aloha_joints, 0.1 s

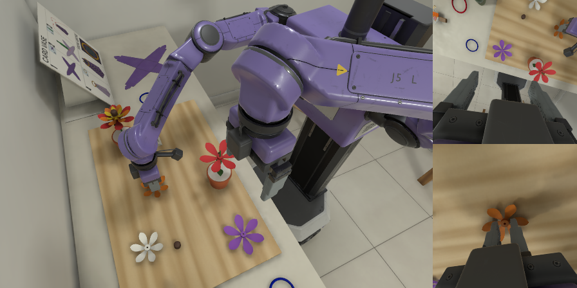R joints 99 2 52 47 -31 -84 68, 636 -69 788, 0 0 -100, -14 -99 0, 21. L joints 150 29 48 83 -3 -115 74, 499 184 1114, 0 0 -100, 0 -100 0, 94. Torso joints 645. Camera 677 352 1498, -32 -51 -80, -86 51 2
[2.618, 0.499, 0.839, 1.455, -0.047, -1.998, 1.299, 1.00, 1.735, 0.043, 0.911, 0.818, -0.549, -1.469, 1.179, 0.23, 0.645]

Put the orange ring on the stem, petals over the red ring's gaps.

[2.618, 0.500, 0.838, 1.456, -0.047, -1.998, 1.299, 1.00, 1.718, 0.037, 0.904, 0.807, -0.556, -1.453, 1.169, 0.23, 0.645]
